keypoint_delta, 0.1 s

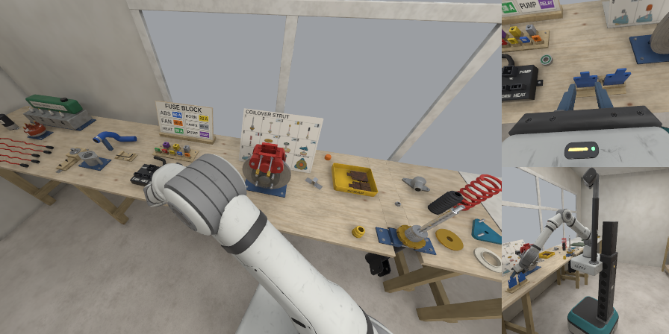R -256 631 469, 17 71 68, 97 0 -24, 36. Base. Head 31 48. Camera 765, 0 74 67, 100 0 0

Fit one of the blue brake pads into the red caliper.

R500501502 B500500500
